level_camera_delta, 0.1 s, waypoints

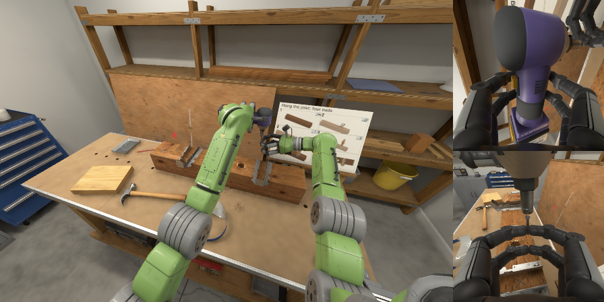R 165 436 600, -83 32 45, 47 -2 88, 0, tips 18 -8 131, 18 7 131, -18 6 131, -18 -6 131. L 97 303 626, 29 37 88, -8 93 -37, 45, tips 19 38 146, 18 -23 145, -18 -24 146, -18 32 146. Base. Camera 699, 0 62 78, 100 0 0

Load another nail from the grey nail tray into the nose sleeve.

R500494498500499500501t500502499i500498499m500498499r500502499 L499495497500499500485t500470492i498534484m497535483r497455480 B500500500
